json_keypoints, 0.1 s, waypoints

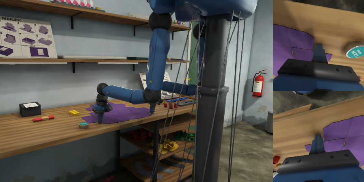R 382 -106 15, 23 -4 -97, 18 98 0, 0. L 459 313 15, 23 -4 -97, 18 98 0, 0. Base. Camera -533 974 424, 70 -69 -17, -70 -71 2
{"right": {"points": [354.6, -101.6, 131.6, 380.4, -116.1, 14.8, 383.9, -96.4, 14.9]}, "left": {"points": [431.7, 317.7, 131.6, 460.5, 323.2, 14.8, 457.0, 303.5, 14.8]}, "base": [0.0, 0.0, 0.000]}

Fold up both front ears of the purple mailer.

{"right": {"points": [355.9, -101.7, 128.0, 379.6, -116.3, 10.9, 383.1, -96.5, 10.8]}, "left": {"points": [431.5, 317.9, 127.6, 459.8, 323.3, 10.6, 456.2, 303.3, 10.6]}, "base": [0.0, -0.4, 0.000]}
